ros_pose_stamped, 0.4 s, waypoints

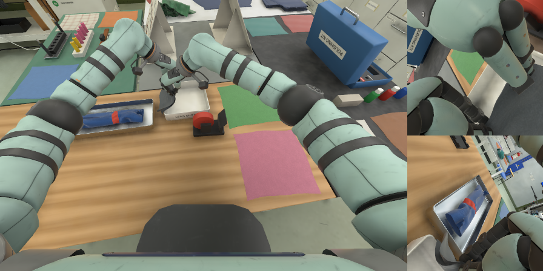R 561 119 946, 22 12 -97, -17 98 9, 0, tips 12 30 105, 18 39 105, 3 39 105. L 637 128 945, 22 12 -97, -17 98 9, 0, tips 14 -31 106, 18 -43 106, 2 -41 106. Base. Head 0 52. Camera 136 1 1349, 51 0 -86, 0 -100 0
right_pose: {position: {x: 0.5614, y: 0.1194, z: 0.9457}, orientation: {x: -0.080, y: 0.988, z: 0.053, w: 0.117}}
right_gripper: {position: 0.0000}
right_thumb: {thumb_x: 0.0116, thumb_y: 0.0303, thumb_z: 0.1049}
right_index: {index_x: 0.0181, index_y: 0.0392, index_z: 0.1046}
right_middle: {middle_x: 0.0033, middle_y: 0.0391, middle_z: 0.1052}
left_pose: {position: {x: 0.6369, y: 0.1285, z: 0.9451}, orientation: {x: -0.080, y: 0.989, z: 0.053, w: 0.116}}
left_gripper: {position: 0.0000}
left_thumb: {thumb_x: 0.0135, thumb_y: -0.0307, thumb_z: 0.1058}
left_index: {index_x: 0.0180, index_y: -0.0428, index_z: 0.1057}
left_middle: {middle_x: 0.0015, middle_y: -0.0412, middle_z: 0.1056}
base: {forward: 0.0000, left: 0.0000, turn_left: 0.000}
head: {pan: -0.001, tilt: 0.900}

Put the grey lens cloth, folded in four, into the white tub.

right_pose: {position: {x: 0.5686, y: 0.0786, z: 0.9137}, orientation: {x: -0.080, y: 0.989, z: 0.052, w: 0.116}}
right_thumb: {thumb_x: 0.0158, thumb_y: 0.0575, thumb_z: 0.0924}
right_index: {index_x: 0.0150, index_y: 0.0225, index_z: 0.0957}
right_middle: {middle_x: 0.0043, middle_y: 0.0310, middle_z: 0.1003}
left_pose: {position: {x: 0.6442, y: 0.0877, z: 0.9125}, orientation: {x: -0.081, y: 0.988, z: 0.054, w: 0.118}}
left_thumb: {thumb_x: 0.0156, thumb_y: -0.0609, thumb_z: 0.0919}
left_index: {index_x: 0.0153, index_y: -0.0228, index_z: 0.0956}
left_middle: {middle_x: 0.0038, middle_y: -0.0329, middle_z: 0.1010}
base: {forward: 0.0001, left: -0.0001, turn_left: 0.000}
